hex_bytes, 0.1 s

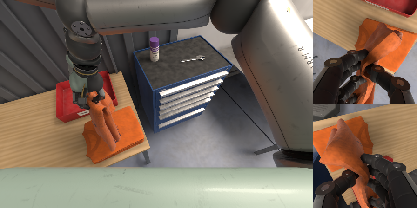R -250 393 261, -35 93 -9, -91 -36 -21, 5, tips 0 -14 145, 23 2 146, 0 9 148, -23 2 146. L -296 395 358, -30 94 -18, 73 34 60, 3, tips 0 8 145, 23 -3 147, 0 -12 149, -23 2 144. Base. Head 0 57. Camera 1641, 0 84 54, 100 0 0

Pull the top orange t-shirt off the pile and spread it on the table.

7FC800801800800800FFF800800800800800800800800800800800800807803803800800800FFF800800800800800800800800800800800800800800800800800
